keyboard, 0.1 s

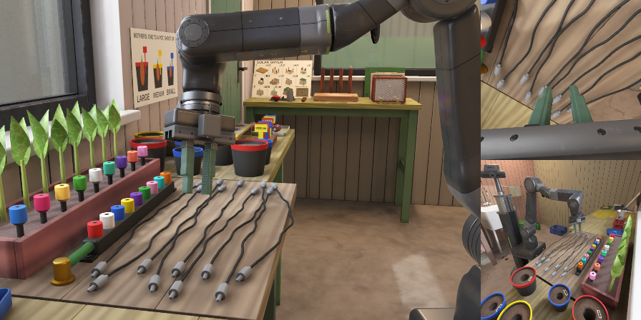R -71 212 744, -4 95 -32, 85 20 48, 24. Base. Camera 314, 0 22 98, 100 0 0

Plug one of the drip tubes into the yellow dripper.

> a16 f3 s7 k3 e5 l2
